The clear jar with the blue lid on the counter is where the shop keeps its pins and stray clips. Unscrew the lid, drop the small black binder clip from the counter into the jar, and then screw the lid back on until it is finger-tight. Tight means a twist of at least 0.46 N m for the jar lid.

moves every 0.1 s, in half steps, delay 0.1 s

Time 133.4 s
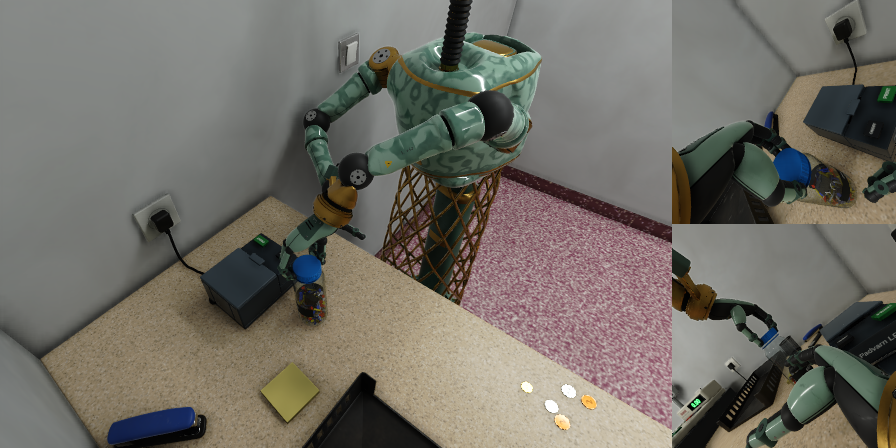C545 R503650378556500417417500444081t513490603i518589604m504590605e489635478 L484634354500600501586499552041t512488604i520435605m504433605e558577378

L478508500
L494512502
L501512504
hold
L504500505500498500500
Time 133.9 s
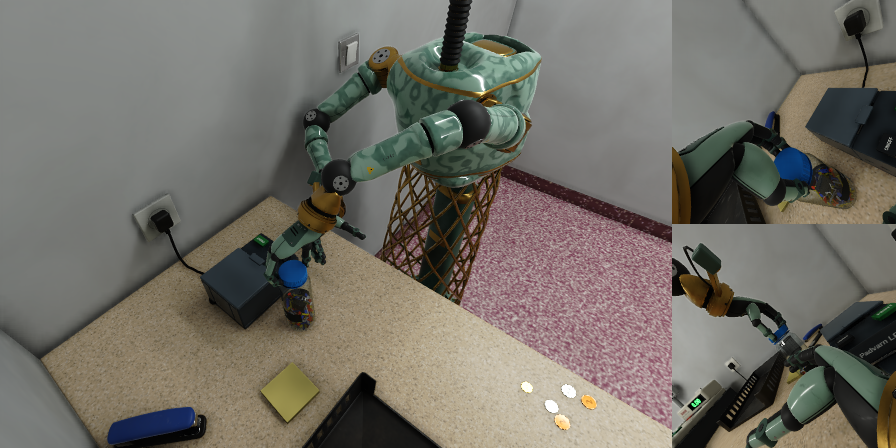C545 R504650378556500417417500444081t513490603i518589604m504590605e489635478 L481637353500600500584500554041t514488604i520435605m504433605e554580380

L504500505
L504500505
hold
hold
L506500504
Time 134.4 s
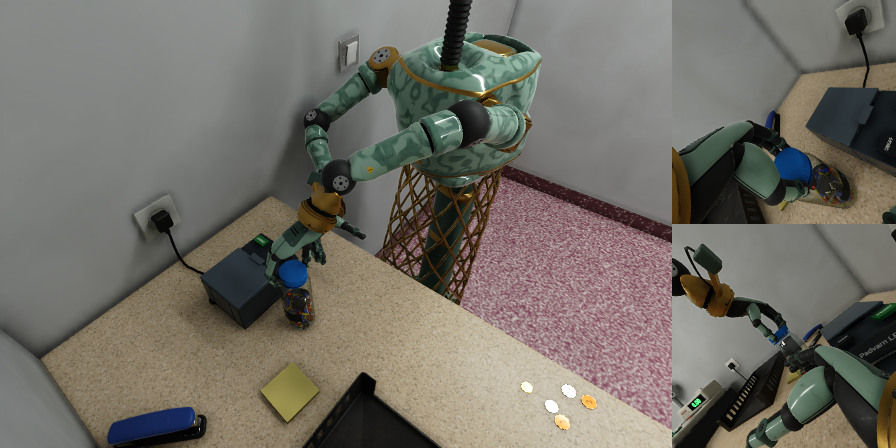C545 R504650378556500417417500444081t513490603i518589604m504590605e489635478 L481637353500600500584500555041t514488604i520435605m504433605e554580380

hold
L506500504
hold
hold
L504502505
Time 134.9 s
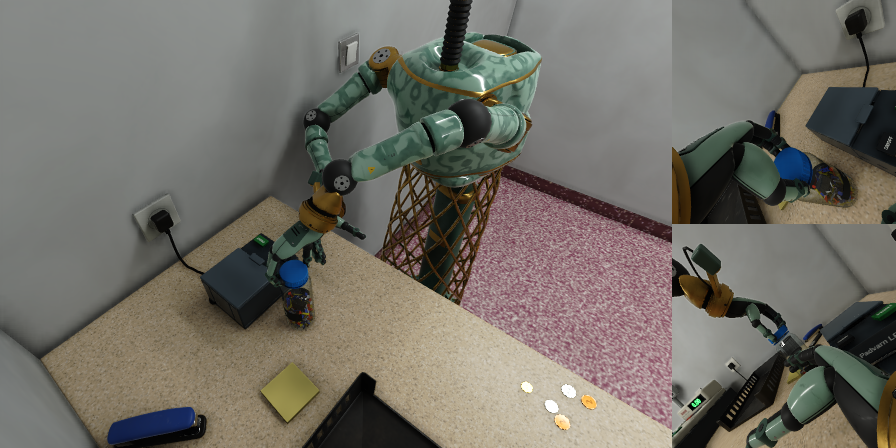C545 R504650378556500417417500444081t513490603i518589604m504590605e489635478 L481637353500600500584500555041t514488604i520435605m504433605e554580380

Lt503468491i498520495m501513497
Lt501490499i499506499m500504499
Lt500501500i500499500m500499500
Lt500502500i500498500m500498500
Lt500502499i500497500m500497500
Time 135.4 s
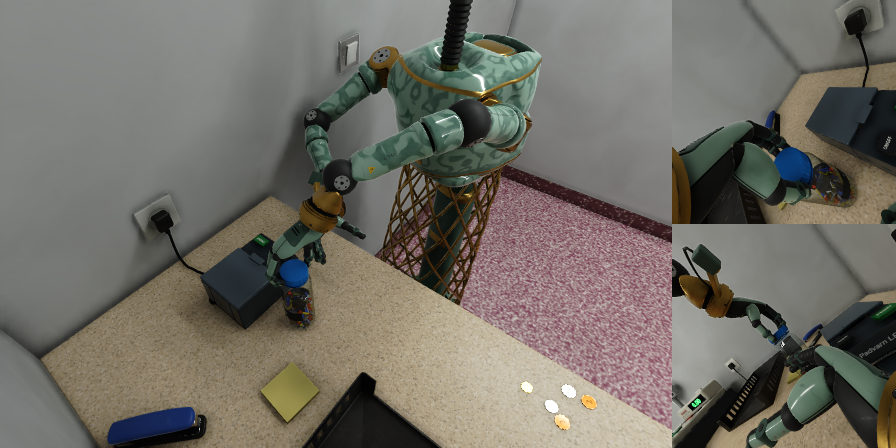C545 R504650378556500417417500444081t513490603i518589604m504590605e489635478 L481637353500600500584500555046t515491605i520433605m504432605e554580380

Lt500504499i500496500m500496500
Lt499513499i499487500m500487500
Lt499513500i498486500m500485500
Lt498509501i498491500m500491500
Lt499503501m500498500
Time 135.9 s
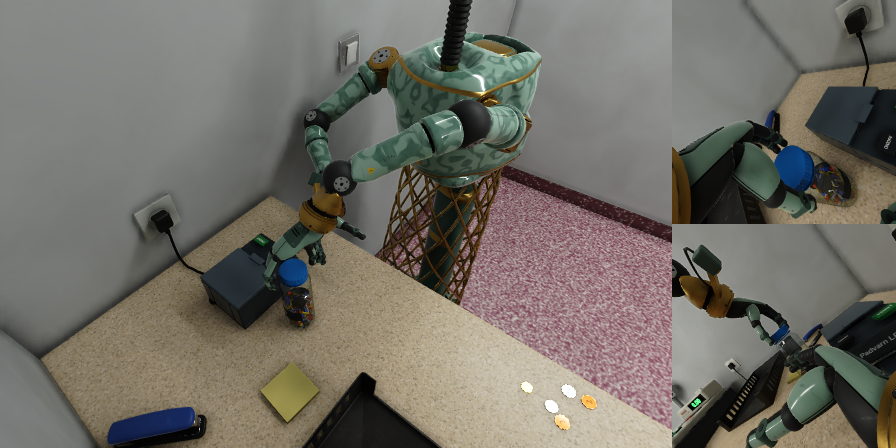C545 R504650378556500417417500444081t513490603i518589604m504590605e489635478 L481637353500600500584500555074t513504604i518418606m503417605e554580380

L504496505t499499500
L504486505i500501500
L504472505t500501500i500499500m500499500
L507452508t500501500
L511438511t500505499i500495499m500495499e508490499
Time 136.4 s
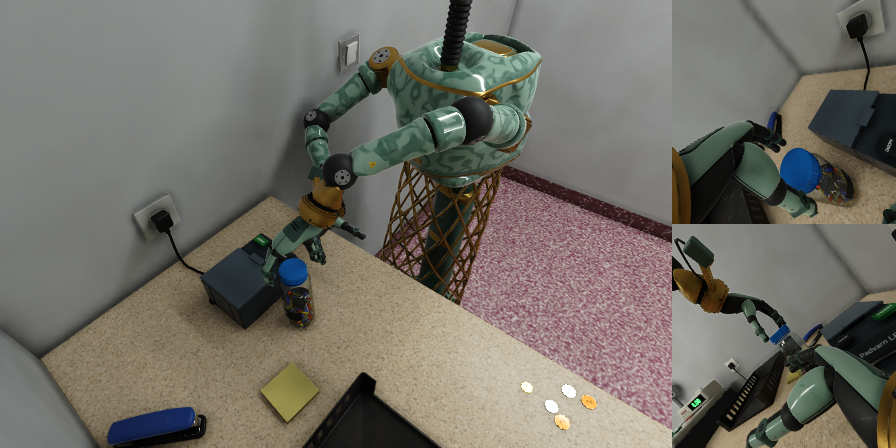C545 R503650378556500417417500444081t513490603i518589604m504590605e489635478 L482631353500600500584500555075t513504605i518417606m503417606e555577380

L518436514
L523444515t500505499i500496499m500495500
L518458514t500504499i500497499m500496500
L512474510
L507488506m500499500
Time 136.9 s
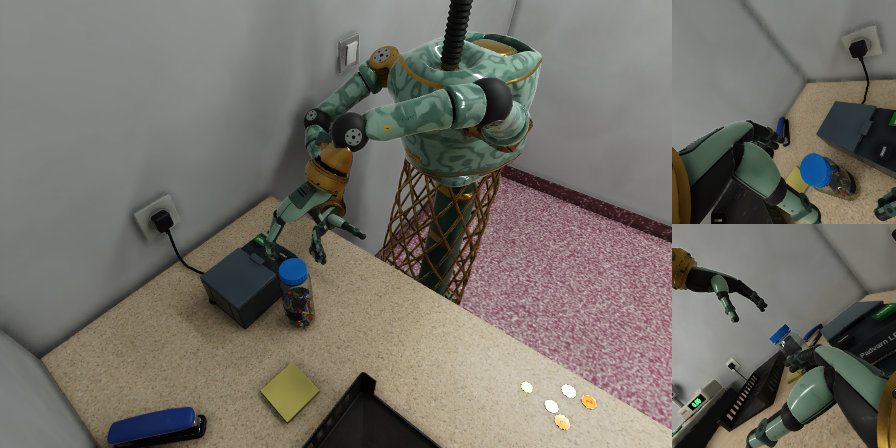C545 R504650378556500417417500444081t513490603i518589604m504590605e490635478 L486618356500600500584500555080t512510603i518412604m503411605e560571381

hold
hold
hold
hold
hold
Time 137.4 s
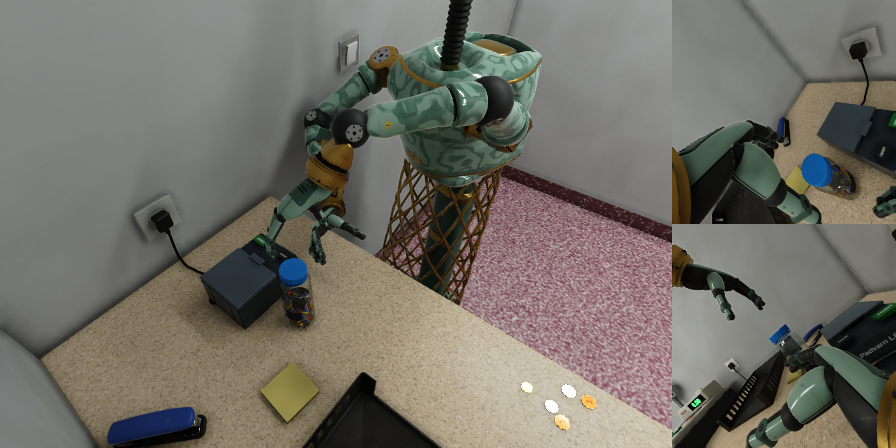C545 R504650378556500417417500444081t513490603i518589604m504590605e490635478 L486617355500600500584500555080t513511603i518411604m503410605e560571381

hold
hold
hold
hold
hold
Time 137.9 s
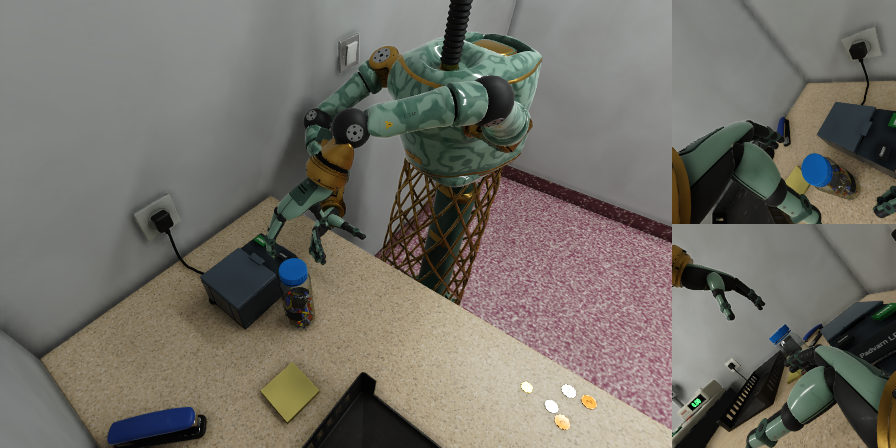C545 R504650378556500417417500444081t513490603i518589604m504590605e490635478 L486617355500600500584500555080t513511603i518411604m503410605e560571381

hold
hold
hold
hold
hold
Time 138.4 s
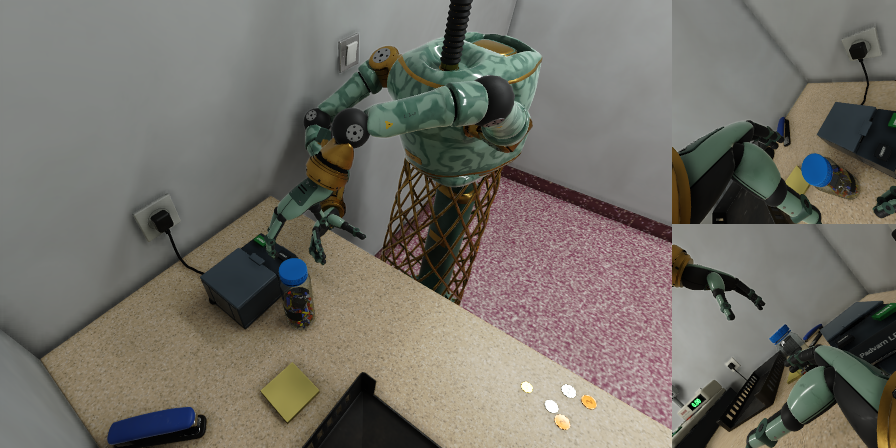C545 R504650378556500417417500444081t513490603i518589604m504590605e490635478 L486617355500600500584500555080t513511603i518411604m503410605e560571381

hold
hold
hold
hold
hold
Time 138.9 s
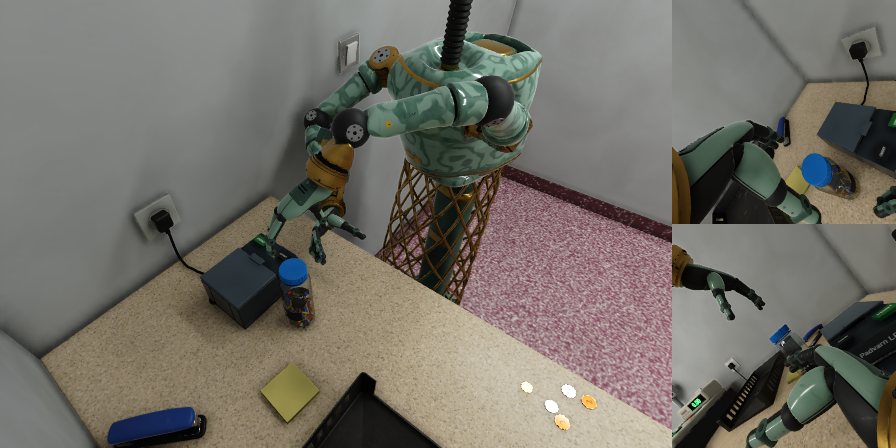C545 R504650378556500417417500444081t513490603i518589604m504590605e490635478 L486617355500600500584500555080t513511603i518411604m503410605e560571381

done
